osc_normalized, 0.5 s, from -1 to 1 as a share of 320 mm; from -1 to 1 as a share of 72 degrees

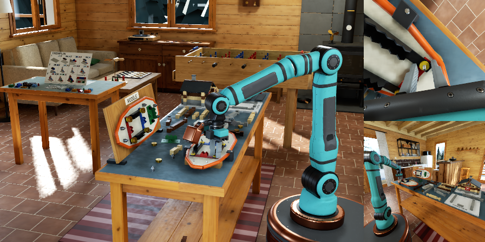R 611 137 55, 0 0 -100, -49 87 0, 28. Base. Camera 965 1904 735, -11 -95 -28, -99 12 0

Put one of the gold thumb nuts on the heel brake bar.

[0.074, -0.021, 0.121, 0.000, 0.001, 0.110, 0.49, 0.000, 0.000, 0.000]
